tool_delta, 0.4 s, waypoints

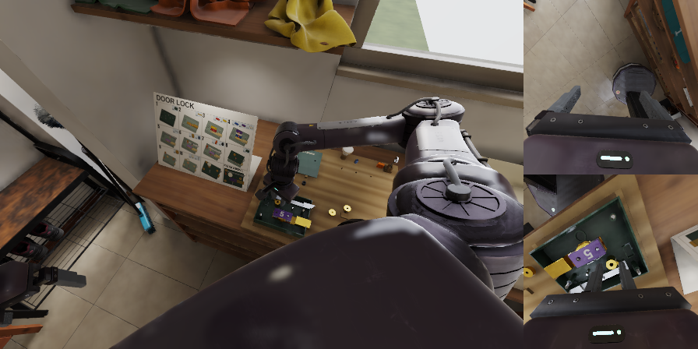R 62 630 321, 0 100 0, -74 0 68, 29. L -408 433 13, 0 100 0, 86 0 50, 110. Base. Head -30 56. Camera 697, 0 83 56, 100 0 0

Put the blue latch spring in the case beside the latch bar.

R433480465500500522496 L500500500 B500500500 E501500
